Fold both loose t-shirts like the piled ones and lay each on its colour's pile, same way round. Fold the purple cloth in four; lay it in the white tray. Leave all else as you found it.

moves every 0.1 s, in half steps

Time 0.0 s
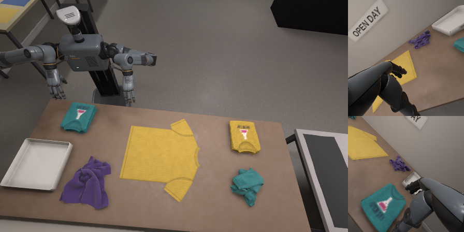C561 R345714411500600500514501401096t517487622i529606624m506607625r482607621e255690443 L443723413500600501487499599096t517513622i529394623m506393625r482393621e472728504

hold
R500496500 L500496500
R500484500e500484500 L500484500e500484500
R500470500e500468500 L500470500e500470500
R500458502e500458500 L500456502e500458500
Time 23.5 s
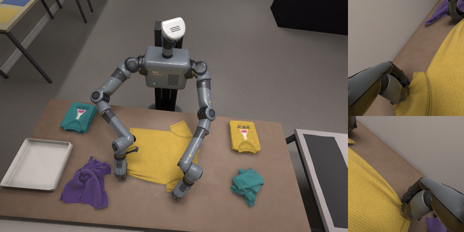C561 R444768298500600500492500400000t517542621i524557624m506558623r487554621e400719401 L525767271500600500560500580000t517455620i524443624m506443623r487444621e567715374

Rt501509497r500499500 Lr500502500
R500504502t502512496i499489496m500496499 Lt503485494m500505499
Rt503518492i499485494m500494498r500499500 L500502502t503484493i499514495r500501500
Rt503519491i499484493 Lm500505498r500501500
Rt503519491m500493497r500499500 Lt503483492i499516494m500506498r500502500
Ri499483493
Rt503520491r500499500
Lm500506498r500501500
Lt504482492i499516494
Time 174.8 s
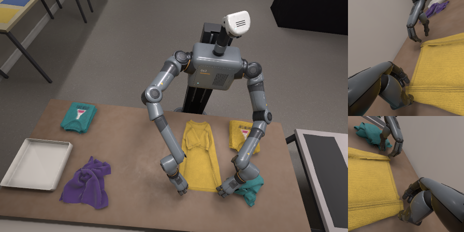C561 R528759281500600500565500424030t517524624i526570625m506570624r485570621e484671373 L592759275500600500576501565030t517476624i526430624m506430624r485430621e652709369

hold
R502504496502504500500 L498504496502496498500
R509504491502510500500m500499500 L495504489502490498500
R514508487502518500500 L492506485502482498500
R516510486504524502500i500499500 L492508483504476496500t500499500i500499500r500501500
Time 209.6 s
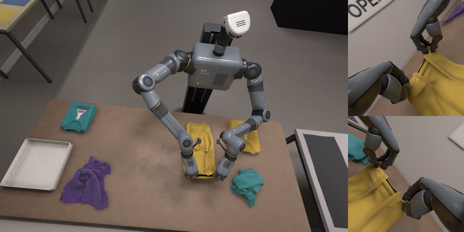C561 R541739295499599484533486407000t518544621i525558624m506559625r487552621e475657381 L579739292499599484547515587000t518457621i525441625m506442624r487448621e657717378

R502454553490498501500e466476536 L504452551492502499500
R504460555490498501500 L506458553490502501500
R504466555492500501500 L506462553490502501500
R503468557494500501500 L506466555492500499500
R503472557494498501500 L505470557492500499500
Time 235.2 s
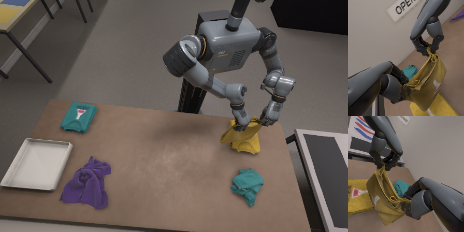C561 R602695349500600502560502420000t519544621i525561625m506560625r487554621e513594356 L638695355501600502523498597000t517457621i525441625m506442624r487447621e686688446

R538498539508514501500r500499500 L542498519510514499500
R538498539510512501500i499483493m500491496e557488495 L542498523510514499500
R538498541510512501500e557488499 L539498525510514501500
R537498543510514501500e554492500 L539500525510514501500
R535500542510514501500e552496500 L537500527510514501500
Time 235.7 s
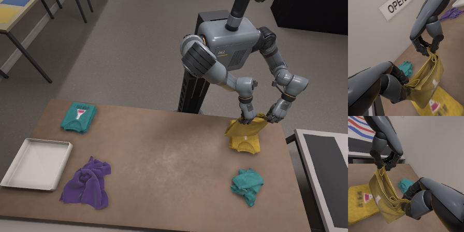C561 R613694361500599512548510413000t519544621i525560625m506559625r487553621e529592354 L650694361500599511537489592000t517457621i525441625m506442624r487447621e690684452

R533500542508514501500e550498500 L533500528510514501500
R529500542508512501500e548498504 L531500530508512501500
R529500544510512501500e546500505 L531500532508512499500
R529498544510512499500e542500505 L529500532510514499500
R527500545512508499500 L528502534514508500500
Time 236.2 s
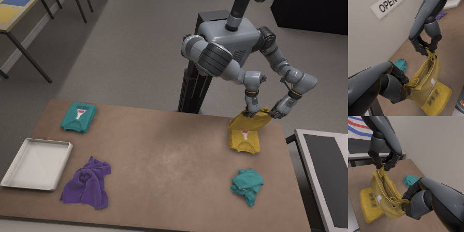C561 R622694372501598520537518409000t518544621i525560625m506559625r487553621e541592355 L659694370502598519548482586000t517457621i525441625m506442624r487447621e691682458

R525502545514504500500 L526504535516502500500
R523506545516500500500 L523506541516500500500
R521506547516500498500 L521506545516500498500e509484527
R520506549516500498500 L520508551516500498500e518464536
R520508549516500498500 L518508552516500498500e517462540
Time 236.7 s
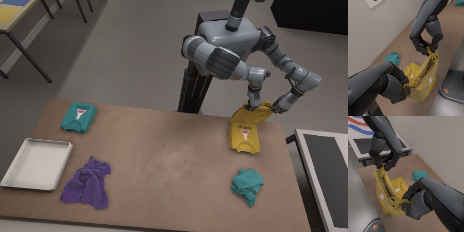C561 R628695384503595532535529411000t518544621i525560625m506559625r487553621e548595354 L665695380503595532549471582000t517457621i525441625m506442624r487447621e694677466

R515508540512500499500 L515506544514500500500e508474531
R509506529508498499500 L510506531510500499500e507476523
R505502513 L504504515e507482513
R500500502502500500500 L500500504e504492504
hold
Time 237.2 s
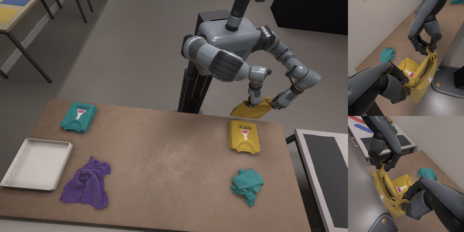C561 R631697392503592540536537414000t518543621i525560625m506559624r487553621e552597354 L668697389503592540548463579000t517457621i525441625m506442624r487447621e696672472

hold
L500500500
hold
hold
hold
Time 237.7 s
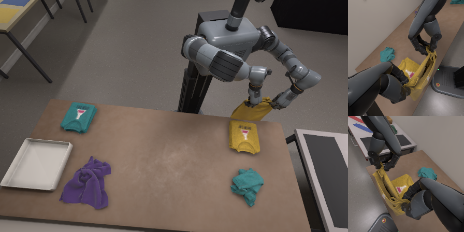C561 R631697392503592540536537414000t518543621i525560625m506559624r487553621e552597354 L668697389503592540548463579000t517457621i525441625m506442624r487447621e696671472

hold
hold
hold
hold
hold
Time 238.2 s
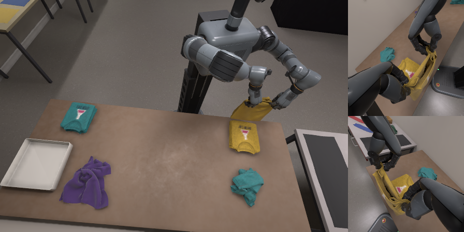C561 R631697392503591540536537414000t518543621i525560625m506559624r487553621e552597354 L668697389503592540548463579000t517457621i525441625m506442624r487447621e696671472

hold
hold
hold
hold
hold
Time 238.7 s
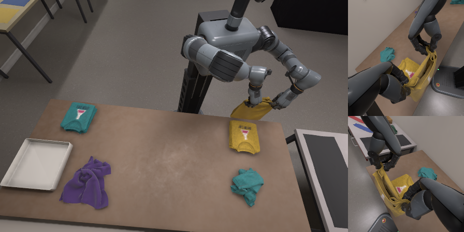C561 R631697392503591540536537414000t518543621i525560625m506559624r487553621e552597354 L668697389503592540548463579000t517457621i525441625m506442624r487447621e696671472

hold
hold
hold
hold
hold
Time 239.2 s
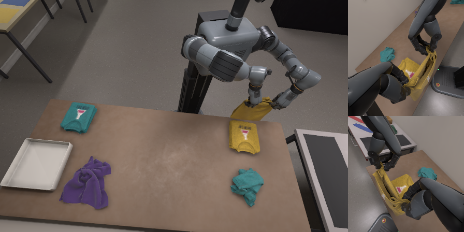C561 R631697392503591540536537414000t518543621i525560625m506559624r487553621e552597354 L668697389503592540548463579000t517457621i525441625m506442624r487447621e696671472

hold
hold
hold
R500508498 L500506498502500500500
R500516496502500500500 L498516496
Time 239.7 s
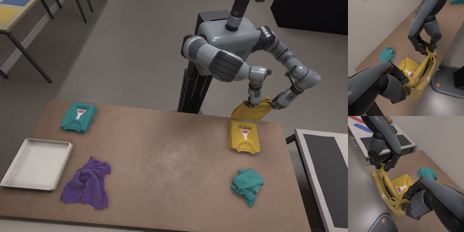C561 R631697392503592540536537414000t518543621i525560625m506559624r487553621e552598354 L668697389503591541548463579000t517457621i525441625m506442624r487447621e696671471

R499524490 L499524490
R498528486502500498500 L498526486502502500500
R498526482502500498500 L498526480
R497524475 L497524475502500500500
R498520470504500500500e489510493 L496520469504500500500
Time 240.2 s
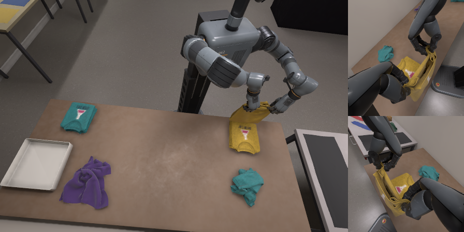C561 R631704388503591542536538415000t518543621i525560625m506559624r487553621e551603352 L668704385503590543549461578000t517457621i525441625m506442624r487447621e696672468

R496518463506500501500e483508492 L496516463504500500500
R497514455504500498500e479508491 L497514457504500500500
R496514451504500498500e479508491 L495514453504500498500
R496516451506500499500 L495516453504500498500
R495520453506500499500 L495520453504500500500
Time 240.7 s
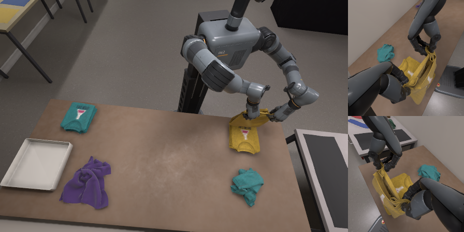C561 R630708376504588547536543417000t518543621i525560625m506559624r487553621e546605349 L667708373504588547549457576000t517457621i525442625m506442624r487447621e697674454

R495524453506500499500 L495524453504500500500
R496526451506500501500 L496526451506500499500
R496528449506502501500 L496528449506500499500
R496532449506500499500 L494532449506500501500
R496534451506500499500e495522493 L493536453506500501500
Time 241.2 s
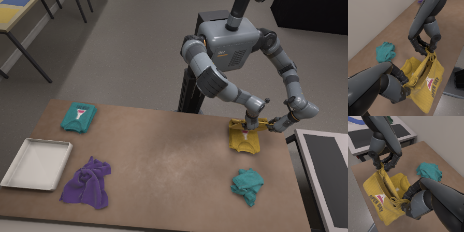C561 R629716363504585552536548420000t518543621i525560625m506559624r487553621e542611347 L666716360504585553549452573000t517457621i525442625m506442624r487447621e694676439

R495534455508500499500e500518496 L495536455506500499500
R495536457508500499500e501528494 L495536457506500499500
R496540461508500499500e501532494 L495538461506500499500
R496542463506500499500e501534494 L496542465508500499500
R496544465506500499500 L496546465508500501500
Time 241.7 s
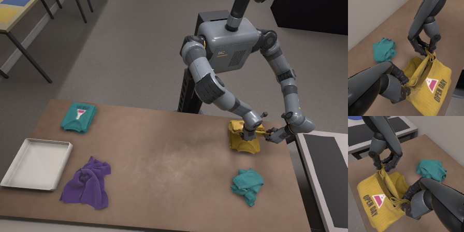C561 R627726352504581559537553424000t518543621i525560625m506559624r487553621e542619345 L665726350505581559548446569000t517457621i525442624m506442624r487447621e689678425

R496548467508502501500 L496548467506500501500
R498548470508502501500 L495548471506500499500
R499540478506500499500 L497540477506500499500
R498530484504500498500 L498530484504500498500
L499516494
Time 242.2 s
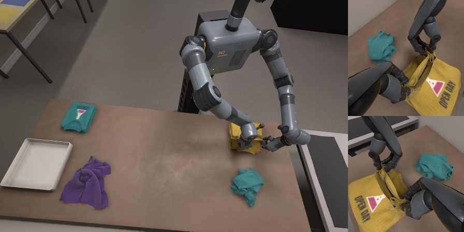C561 R627738346505576564537558428000t518543621i525560625m506559624r487553621e543630344 L664737342505576564548442566000t517457621i525442624m506442624r487447621e682679415

R498502498 L498504500
R500498502
hold
R500500500
hold
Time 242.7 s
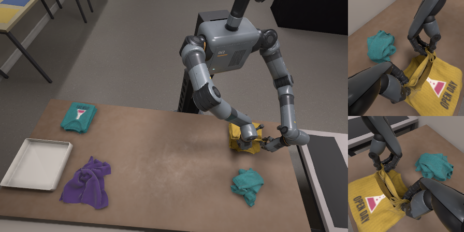C561 R627738346505577564537558427000t518543621i525560625m506559624r487553621e543631344 L664738342505577564548442566000t517457621i525442624m506442624r487447621e681679415

hold
hold
R500504496 L498506496
R499512490 L499512490
R498520484 L498520484
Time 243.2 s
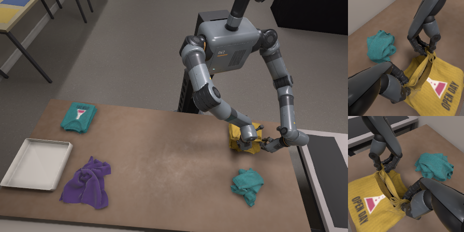C561 R627739345505577564537558427000t518543621i525560625m506559624r487553621e543632345 L664739342505577564548442566000t517457621i525442624m506442624r487447621e681679414

R498526480 L498526480
R498530482498500500500 L496530481
R498530484e514516504 L498530484496500500500
R497530488494500501500e516514504 L497530488492500501500
R499528490490500501500e514512504 L499528490490500501500
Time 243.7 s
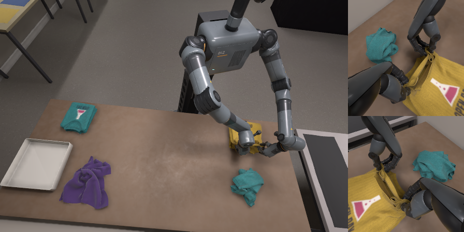C561 R626747340505578563537557426000t518543621i525560625m506559624r487553621e546638345 L664747337505578562548443567000t517457621i525442624m506442624r487447621e676679409

R501524494490500501500e514508504 L499526494492500501500
R500518496 L500520496494500501500
R500510498 L500510498
R498504500498500500500
hold
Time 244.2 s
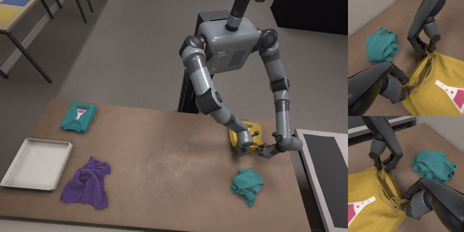C561 R626751339504581559536554424000t518543621i525560625m506559624r487553621e547639346 L663751335505581559549447569000t517457621i525442624m506442624r487447621e675680410

R500498500
hold
Rt502518492i499484494 Lt503481491i499515494m500507497
R500500500498500500500t501515493i499486495m500494497 L500500500496500500500t502485494i499512496m500505498
R500500498494500499500t501514494i499487495 L498500498494500499500t502487495i499511496
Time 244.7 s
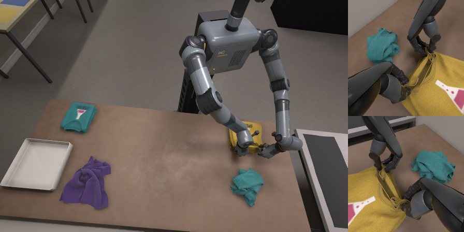C561 R626751338505582558536552423000t518543621i525560625m506559624r487553621e547639346 L663751335505582557548448570000t517457622i525442625m506442624r487447621e675681410

R500500498490500501500t500509497i499490497m500496499r500502500 L498500498490498501500t501492497i499508497m500503499r500498500
R500500498486500502500t499498501i500496499m500500499r500505500 L498498498486498500500t500501500i500502499m500500499r500495500
R502502498486500502500t499490502i500502500m500503500r499508500 L498500498486500500500t500510502i500497500m500496500r499493499
R502502496486500500500i500501500m500502500r499506500e510494501 L500500496486500502500i500498500m500498500r499494500
R500500496486500500500t499487501i501507500m500506501r499507500 L500500496486500502500t500513501i501493500m500494501r499492500
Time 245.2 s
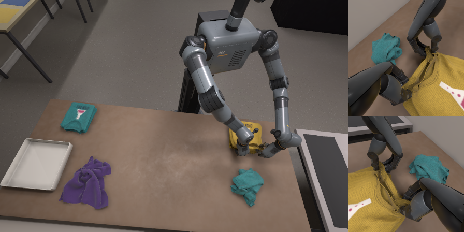C561 R626752337503588547536543417010t517534623i525561625m506561624r486561621e549637346 L663752334504588547549458577010t517466624i525440624m506439624r486440621e678683416

R500498496484502500500t499495500i500503500m500502500r500502500 L498498496484498500500t500505500i500497500m500498500r500496500
R500500498484504502500t500494500i501506500m500506500r499506500 L496498498484496500500t500506500i501494500m500494500r499494500
R500500500484504502500t500498500i500502500m500502500r500503500 L498498498482496500500t500501500i500498500m500498500r500497500
R502498498484504502500t500495500i500505500m500506500r499506500 L498498498482496500500t500505500i501494500m500494500r499494500
R501498494484504502500t500497500i500502500m500502500r500502500e506498503 L500498498484496500500t500502500i500498500m500497500r500497500
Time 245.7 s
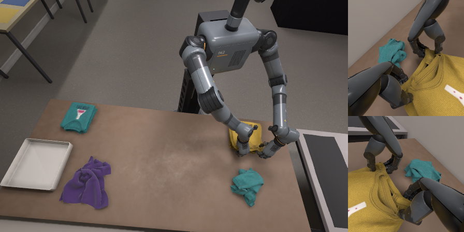C561 R627751335503595532532530410025t517526623i525568625m506568624r486568621e549638346 L662752332502595532547471583025t517474624i525432624m506432624r486432621e680686423

R501500494484504502500t500494500i500505500m500505500r500505500 L501498494484496500500t500506500i500495500m500494500r500495500
R501500492484504502500t500498500i500502500m500502500r500502500 L501500492482494500500t500503500i500498500m500498500r500498500
R497502490483504504500t500496500i500504500m500504500r500504500 L499502490482494500500t500504500i500496500m500497500r500497500
R496502483484504502500 L500500484484494500500r500498500
R494502479486504502500 L501502478486496500500t500502500m500498500r500498500
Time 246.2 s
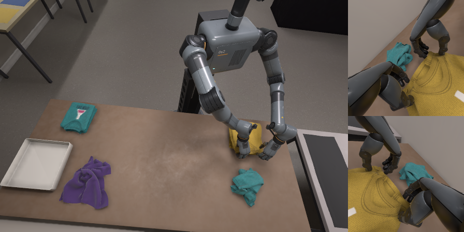C561 R626752332501598518528516405035t517521623i526573625m506573625r485573621e551639347 L662752329501598517542484589034t517479623i526427624m506428624r485428621e680687429

R495502475488504501500 L501502474488498499500
R495500471492502501500 L502500470492498499500
R494500469494502501500 L500500470494498501500
R496500469496500500500 L500500470
R495498475496500500500 L501498474496500500500
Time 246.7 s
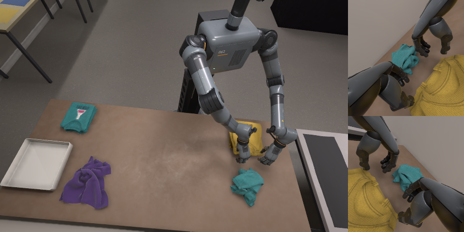C561 R625752324501599511527511404036t517521623i526573625m506573625r485573621e550640347 L663752321500599511541490590036t517479623i526427624m506427624r485427621e678687425

R492488479e496484498 L503488478
R492478483 L504480484
R493470489 L505470489
R495466493 L505464493
R494466497 L506466497
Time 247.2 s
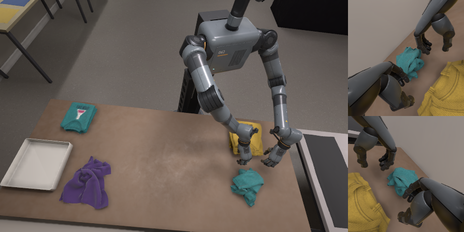C561 R623745320501599510527509404036t517521623i526573625m506573625r485573621e548635346 L664745317501599510541490590036t517479623i526427624m506427624r485427621e678686422

R492470501 L506470499
R492472501498502500500 L508470499498498500500
R492472501e494474499 L508472501e505500505
R494470503 L508472503498498500500e511498505
R494470503498502502500 L508470503
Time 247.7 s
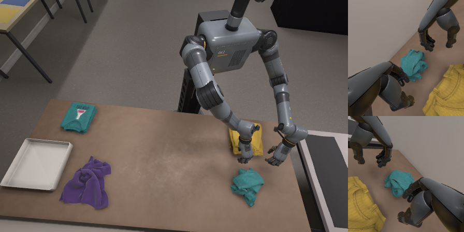C561 R621738320501600509526509404036t517521623i526573625m506573625r485573621e545628345 L665738317501600509540492591036t517479623i526427624m506427624r485427621e681684423

R494470503 L508470503498498500500
R491470505 L508470503
R491470505500502500500 L509470505
R493470507498502500500 L509470505498498500500
R493476505 L507476505
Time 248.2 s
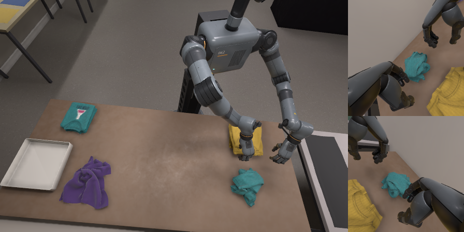C561 R619729322501600507524507403036t517521623i526573625m506573625r485573621e542622345 L668730318501600507539493592036t517479623i526427624m506427624r485427621e684683425

R497482506 L504482504
R498490504 L504490502
hold
L500500500
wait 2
R500500500
hold
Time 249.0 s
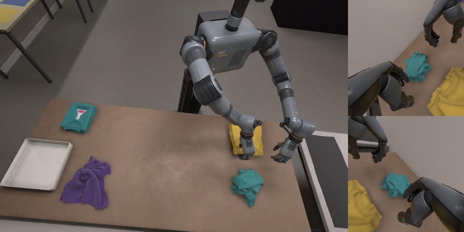C561 R619728322501600507524507403036t517521623i526573625m506573625r485573621e541620345 L668728318501600507539493592036t517479623i526427624m506427624r485427621e685682425

R505502509502498500500
R512506520504496498500
R518510532506492499500e498520498
R525510545510486497500e487536494
R532508556513482493500e481542494
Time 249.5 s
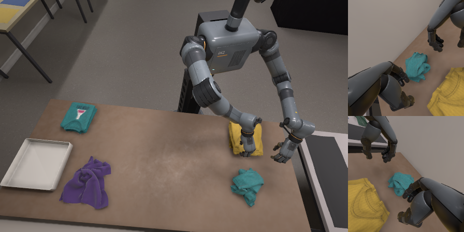C561 R623730329501599512530511405036t517521623i526573625m506573625r485573621e540625344 L668728318501600507539493592036t517479623i526427624m506427624r485427621e685682425

R537506563513480491500e483552494
R542502567515478490500e480562498
R545492566516478486500e470570500
R543482559514478484500e467576504
R541474549510478481500e465580510
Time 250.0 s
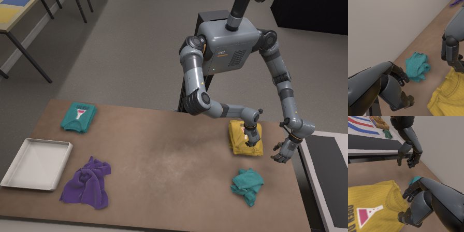C561 R634728346508596526550519415036t517521623i526573625m506573625r485573621e534641344 L668728318501600507539493592036t517479623i526427624m506427624r485427621e685682425

R534466536509478479500e458586517
R524460517505482476500e453588525
R512456497503486476500e448588532
R499456476499490476500e447586540
R481460455493494477500e444584548
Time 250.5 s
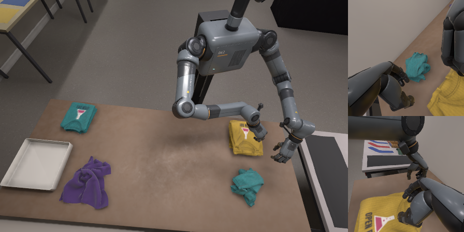C561 R641717349523592532566509425036t517521623i526573625m506573625r485573621e522664352 L668728318501600507539493592036t517479623i526427624m506427624r485427621e685682425

R463466439488498480500e441578556
R442476427486502484500e442572562
R421486416483506490500e442564568
R402496412480510496500e441558572
R385506412480512500500e443548574
